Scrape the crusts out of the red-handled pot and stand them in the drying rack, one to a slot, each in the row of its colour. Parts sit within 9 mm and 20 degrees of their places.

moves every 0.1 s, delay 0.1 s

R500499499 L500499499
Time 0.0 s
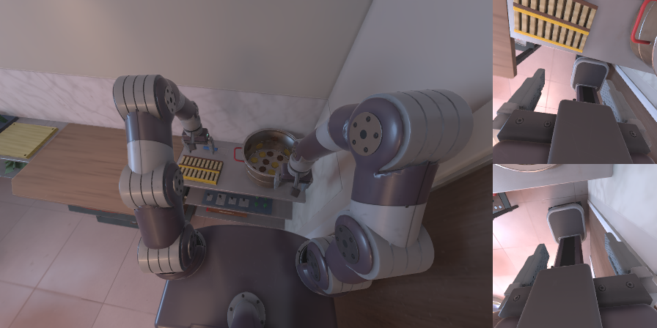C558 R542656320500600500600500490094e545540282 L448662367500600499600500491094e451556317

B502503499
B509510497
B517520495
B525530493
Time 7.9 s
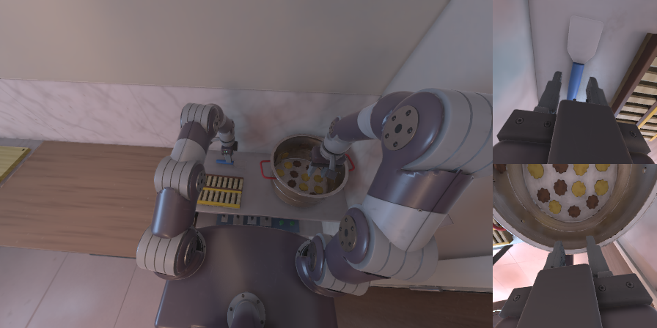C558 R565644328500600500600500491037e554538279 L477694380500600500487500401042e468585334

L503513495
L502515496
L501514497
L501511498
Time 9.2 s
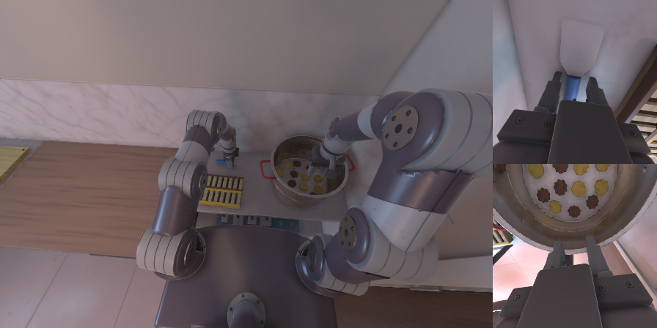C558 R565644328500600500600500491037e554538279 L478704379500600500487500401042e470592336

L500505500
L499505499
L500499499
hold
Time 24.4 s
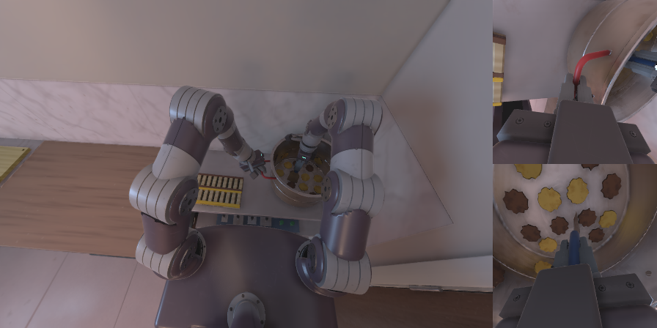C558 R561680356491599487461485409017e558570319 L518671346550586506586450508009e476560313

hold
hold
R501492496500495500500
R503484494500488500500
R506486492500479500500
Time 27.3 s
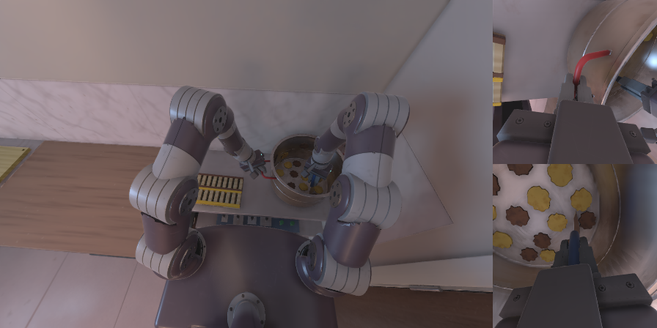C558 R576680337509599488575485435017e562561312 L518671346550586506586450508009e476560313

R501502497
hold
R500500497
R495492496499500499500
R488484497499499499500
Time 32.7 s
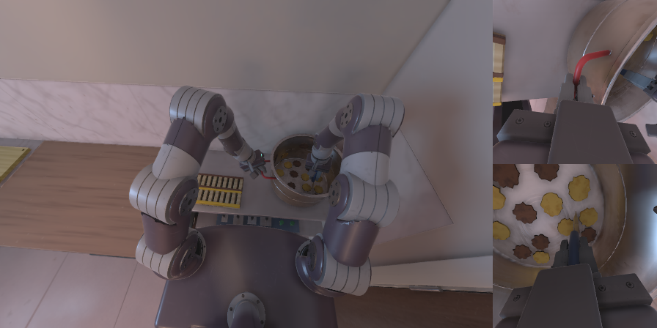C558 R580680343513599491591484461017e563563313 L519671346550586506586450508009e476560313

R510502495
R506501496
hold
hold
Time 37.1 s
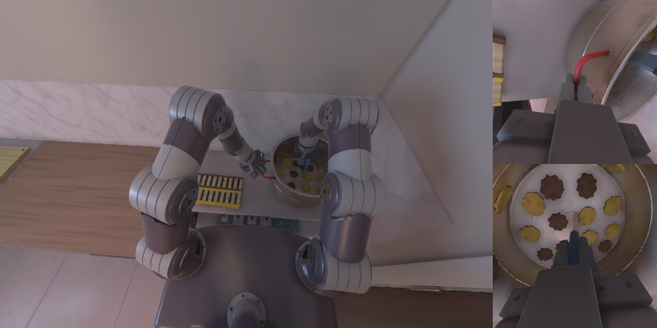C558 R567676358515599494596484479017e553566317 L518671346550586506586450508009e476559312

R477494494500475500500
R476499494500472500500
R476499494500472500500
R477499494500473500500
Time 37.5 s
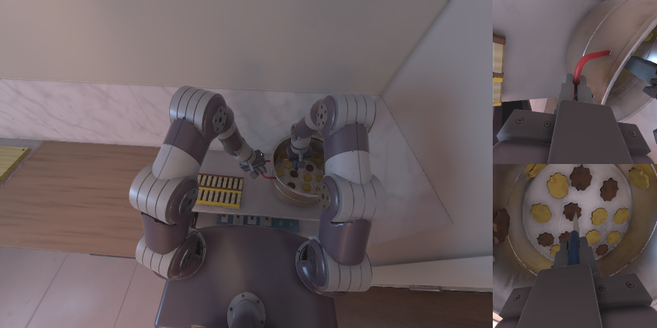C558 R557675356516599500597484518017e547563314 L518671346550586506586450508009e476560312

R479500495500475500500
R487506497500484500500
R496511498
R500510499
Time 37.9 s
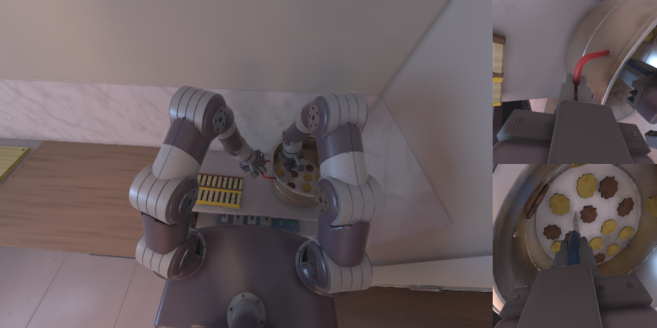C558 R552678355516599504590484541017e544563314 L518671346550586506586450508009e476560313

R502507499500500500500
R505503502
R509501503
R511501504
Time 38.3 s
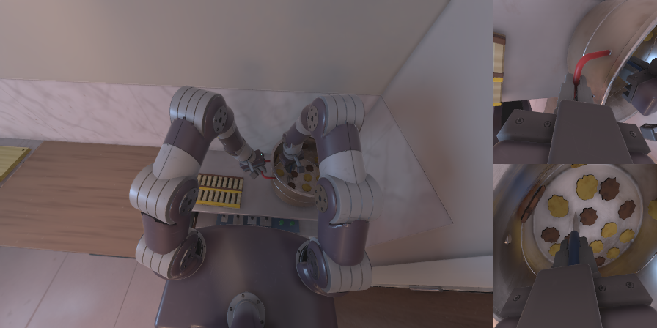C558 R554680356515599504590485542017e545565315 L519671346550586506586450508009e476560313

R511501504
R509502503
hold
hold
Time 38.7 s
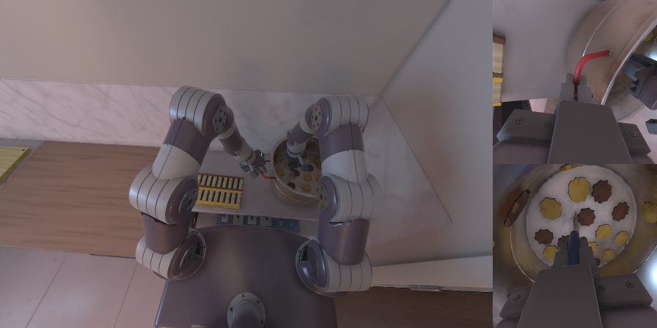C558 R556680357516599504590484541017e547565316 L518671346550586506586450508009e476560313

R499492499499506500500
R496484499499513500500
R493486501500521500500
R491494502500527500500
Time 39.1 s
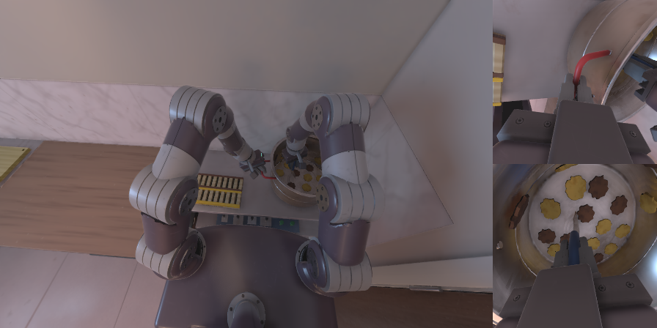C558 R555675357516599501596484524017e546563315 L518671346550586506586450508009e476559313

R491498503500529500500
R492499503500530500500
R493499502500530500500
R493499502500530500500
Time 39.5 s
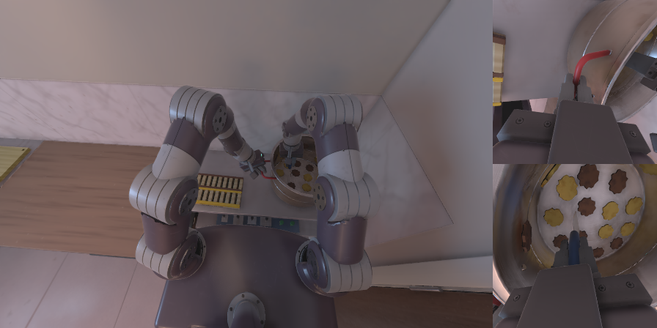C558 R552675359515599493597484480017e544566317 L518671346550586506586450508009e476559312

R494499503500530500500
R495499503500530501500
R496499502501530501500
R496499501501530500500
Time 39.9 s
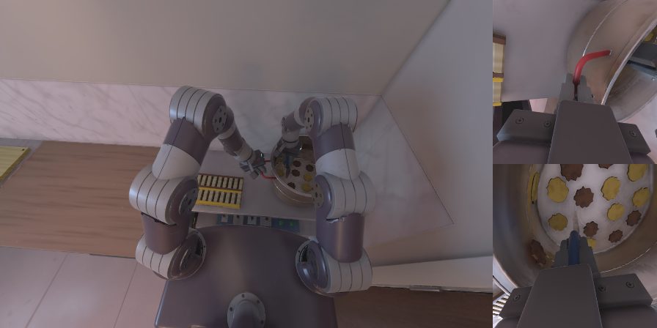C558 R549675360510599487578484439017e545569319 L518671346550586506586450508009e476559312

R497499501500530500500
R497499501500529500500
R498499501500530500500
R499499500500530500500
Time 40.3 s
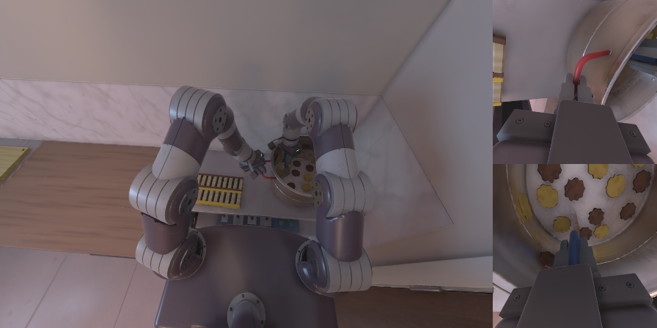C558 R548675361504599484543484411017e546571320 L518671346550586506586450508009e476559312

R499499500500530500500
R499499499500530500500
R499499498500530500500
R500499497500529500500
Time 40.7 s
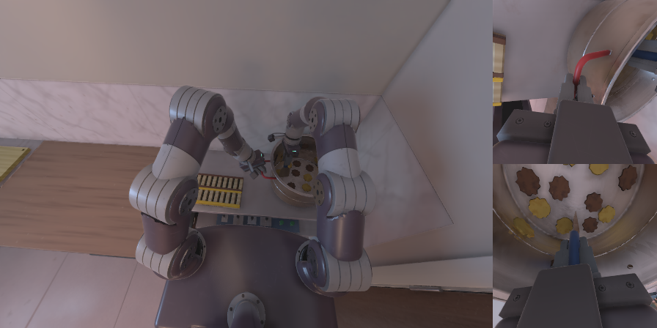C558 R548675361496599484499484401017e548571320 L518671346550586506586450508009e476559312

R500499496500529500500
R499499496500530500500
R499499496500530500500
R500499495500528500500
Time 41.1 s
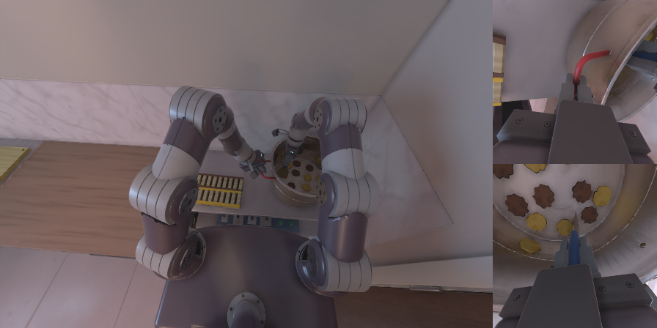C558 R548675360489599487452484414017e550569319 L518671346550586506586450508009e476559312

R500499496501517500500e503494500 Le500501500
R500498498500506500500
hold
hold
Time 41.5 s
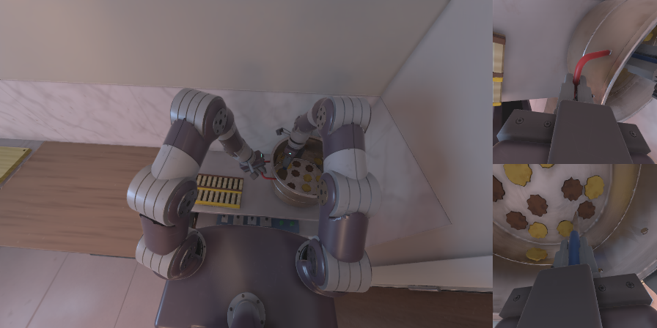C558 R548676359488599489443484420017e551568319 L518672346550586506586450508009e476561312

R500506499
R500511498
R500511498
R499507498
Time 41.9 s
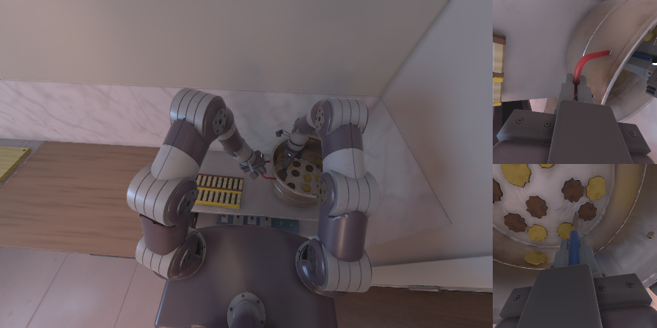C558 R548680359488599489443484420017e551571320 L518672346550586506586450508009e476561312

R496503494
R494501490501500500500
R493501489
R494501490
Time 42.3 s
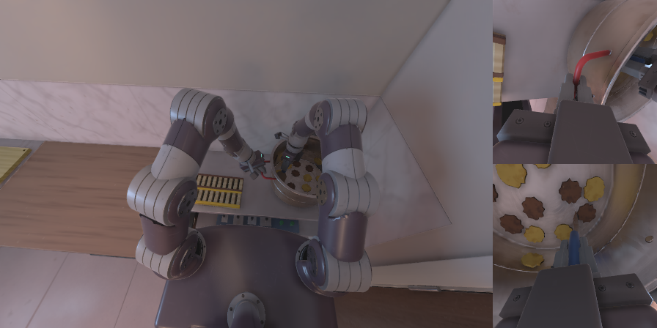C558 R546681357488599489443485419017e550570319 L518672346550586506586450508009e476561313

R496501493
hold
hold
hold
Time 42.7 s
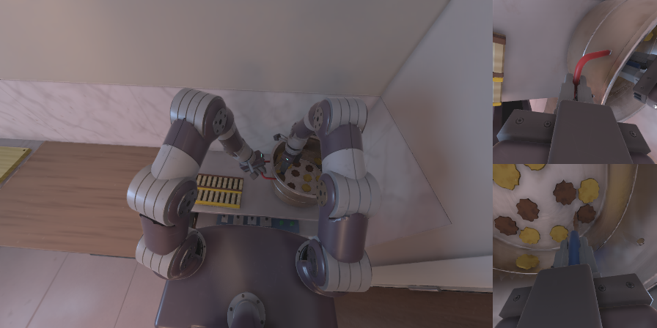C558 R545681355488599489443484419017e550569319 L518672346550586506586450508009e476561312

R502492501500494500500
R505484505500487500500
R508485510500479500500
R511494511500472500500
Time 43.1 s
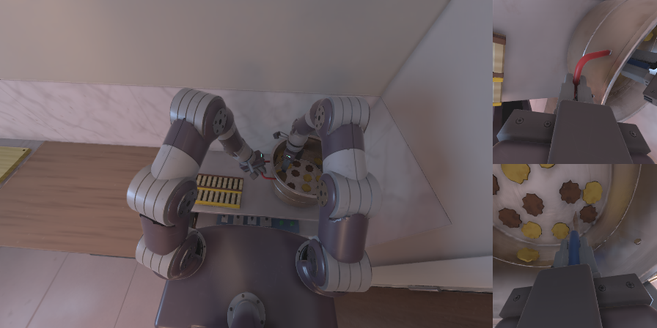C558 R548676359491599487464484408017e550568318 L518672346550586506586450508009e476561312

R513499512500469500500
R513499512500469500500
R513499510500469500500
R513499510501469500500
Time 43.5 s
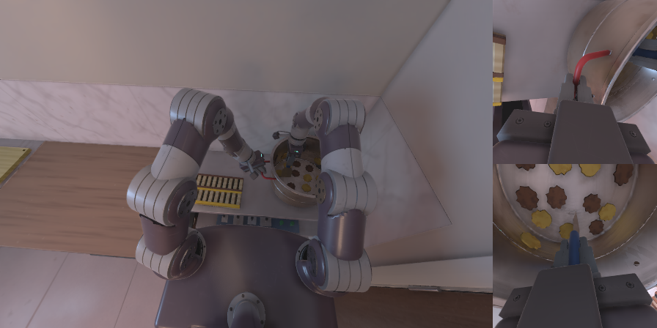C558 R553676363497599483504484401017e551572321 L518672346550586506586450508009e476560312

R513499509501469500500
R513500508501469499500
R514499508500469499500
R514499508500470500500
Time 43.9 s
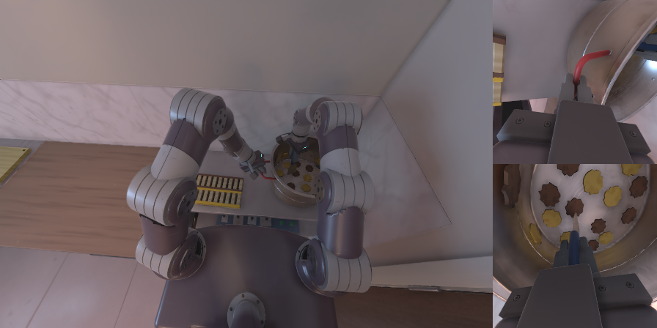C558 R559676367505599484549484414017e552575323 L518672346550586506586450508009e476560312

R515499507500470500500
R516498506501469500500
R516499505501469500500
R516499505500469500500
